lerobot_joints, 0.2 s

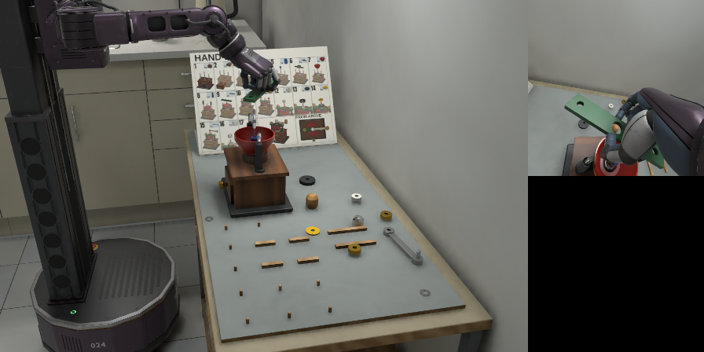R joints 123 76 -122 90 83 -53 48, 535 -422 268, 11 24 -97, 90 -44 0, 14, tips 14 20 91, 14 56 92, 5 38 52, -8 35 47, -18 35 43. Torso joints 682. Base. Camera 395 -1588 656, 11 88 -46, 99 -13 0
{"j1.pos": 123.2, "j2.pos": 75.7, "j3.pos": -122.3, "j4.pos": 90.0, "j5.pos": 82.8, "j6.pos": -53.3, "j7.pos": 47.9, "grip.pos": 18, "thumb_x.pos": 14.3, "thumb_y.pos": 20.2, "thumb_z.pos": 91.2, "index_x.pos": 14.2, "index_y.pos": 56.0, "index_z.pos": 92.3, "middle_x.pos": 5.2, "middle_y.pos": 38.0, "middle_z.pos": 52.2, "ring_x.pos": -8.4, "ring_y.pos": 34.9, "ring_z.pos": 47.3, "little_x.pos": -18.1, "little_y.pos": 34.6, "little_z.pos": 43.2, "t1.pos": 681.5, "forward.pos": 0.0, "left.pos": 0.0, "turn_left.pos": 0.0}

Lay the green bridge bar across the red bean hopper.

{"j1.pos": 120.0, "j2.pos": 76.9, "j3.pos": -118.3, "j4.pos": 78.2, "j5.pos": 104.1, "j6.pos": -54.1, "j7.pos": 10.7, "grip.pos": 0, "thumb_x.pos": 14.3, "thumb_y.pos": 30.8, "thumb_z.pos": 86.6, "index_x.pos": 15.9, "index_y.pos": 44.9, "index_z.pos": 86.6, "middle_x.pos": 5.2, "middle_y.pos": 38.0, "middle_z.pos": 52.1, "ring_x.pos": -8.7, "ring_y.pos": 34.2, "ring_z.pos": 48.0, "little_x.pos": -17.8, "little_y.pos": 34.6, "little_z.pos": 43.2, "t1.pos": 681.7, "forward.pos": 0.0, "left.pos": 0.0, "turn_left.pos": 0.0}
